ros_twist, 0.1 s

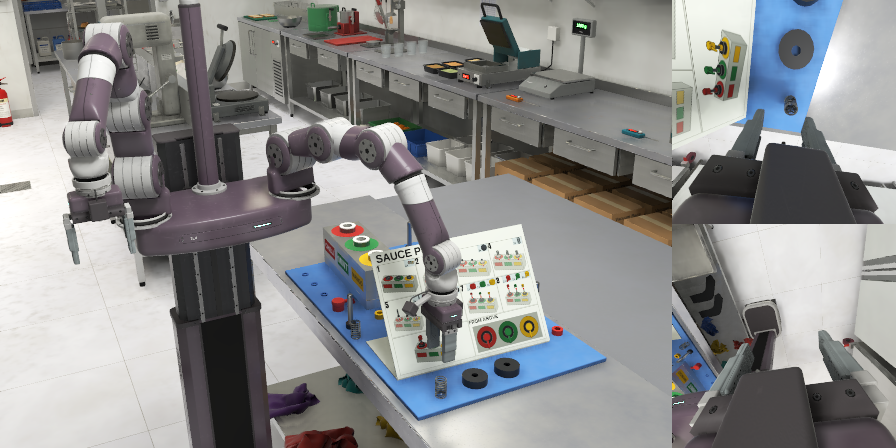R 360 -311 445, 0 0 -100, 0 -100 0, 94. L 516 349 124, -1 0 -100, 100 0 -1, 55. Base. Camera 1785 -412 1023, -86 35 -37, 40 92 -4

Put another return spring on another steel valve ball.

right_twist: {linear: {x: 0.000, y: 0.000, z: 0.000}, angular: {x: 0.00, y: 0.00, z: 0.00}}
right_gripper: {position: 0.094}
left_twist: {linear: {x: 0.047, y: -0.021, z: -0.069}, angular: {x: 0.00, y: 0.00, z: 0.00}}
left_gripper: {position: 0.055}
cmd_vel: {linear: {x: 0.000, y: 0.000}, angular: {z: 0.00}}
